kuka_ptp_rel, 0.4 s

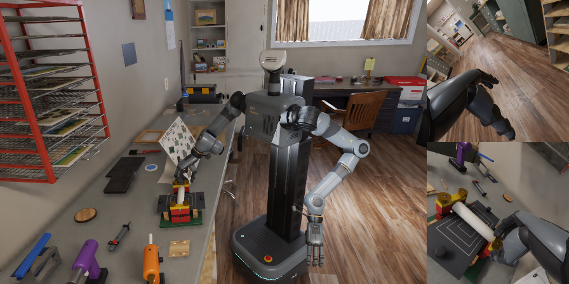R joints 33 29 -49 114 7 -103 80, 546 -78 868, 2 2 -100, 92 -39 1, 32, tips 15 23 123, 26 71 124, 6 73 125, -13 40 63. L joints -52 36 -9 116 -21 -43 83, 241 435 634, 0 0 -100, -71 -70 0, 96, tips 17 13 122, 29 -106 123, 6 -107 125, -18 -107 121. Torso joints 605. Base. Camera 1058 923 1568, -51 -76 -41, -82 57 -4

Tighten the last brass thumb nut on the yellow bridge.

R: PTP_REL {A1 -0.59, A2 3.50, A3 0.96, A4 2.53, A5 3.64, A6 4.83, A7 -7.45}
R: GRIP(31.0)
R: SET_middle({middle_x 0.0, middle_y -1.0, middle_z -0.2})
R: SET_ring({ring_x 0.3, ring_y 0.0, ring_z 2.0})
L: PTP_REL {A1 -0.07, A2 -0.05, A3 -0.01, A4 0.09, A5 -0.12, A6 -0.05, A7 0.02}
